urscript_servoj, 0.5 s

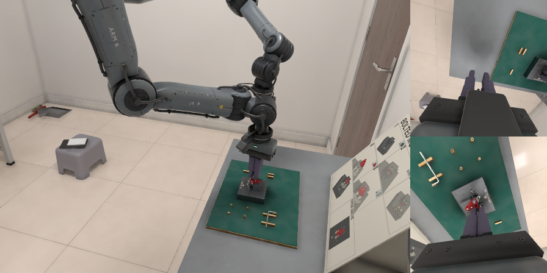R joints 2 -8 -35 75 34 -80 -71, 372 -10 70, -1 0 -100, -96 29 1, 6. L joints 46 41 -85 96 -66 -34 136, 361 201 122, 0 0 -100, 0 -100 0, 20. Torso joints 654. Base. Camera 380 -804 629, -18 85 -49, 97 22 3
servoj([0.0346, -0.1466, -0.6152, 1.3099, 0.5996, -1.3992, -1.2446]) # right
rq_move(239) # right
servoj([0.8035, 0.7177, -1.4821, 1.6779, -1.1546, -0.5984, 2.3744]) # left
rq_move(202) # left
set_torso([0.654])
set_base([0.000, 0.000, 0.0000])

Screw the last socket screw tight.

servoj([0.0274, -0.0914, -0.6379, 1.3530, 0.3902, -1.4165, -1.4341]) # right
rq_move(198) # right
set_base([0.000, 0.000, 0.0001])
